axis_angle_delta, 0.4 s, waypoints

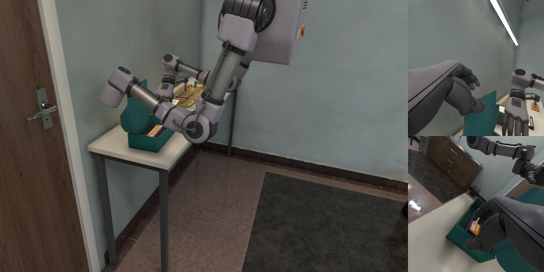R 458 -94 103, -4 16 -99, -25 95 17, 45, tips 15 17 124, 23 77 125, 5 77 125, -13 77 122, -34 77 109. L 520 88 284, 3 -88 -48, -77 28 -58, 36, tips 15 -21 125, 23 -72 125, 5 -72 126, -13 -73 122, -34 -73 109. Base. Camera -170 1006 624, 32 -83 -45, -92 -39 5

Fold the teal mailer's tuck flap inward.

right position: 0.0 0.1 -0.4; rotation: 0.39 -0.38 0.84 0.5; gripper: 4.4; thumb: 0.0 0.1 0.0; index: 0.0 -0.1 0.0; middle: 0.0 0.0 0.0; ring: 0.0 -0.1 0.0; little: 0.1 -0.1 0.0
left position: 0.1 0.0 -0.5; rotation: 0.29 -0.95 0.09 0.5; gripper: 3.6; thumb: 0.0 0.0 0.0; index: 0.0 0.0 0.0; middle: 0.0 0.0 0.0; ring: 0.0 0.0 0.0; little: 0.0 0.0 0.0
base: 0.0 0.0 0.0
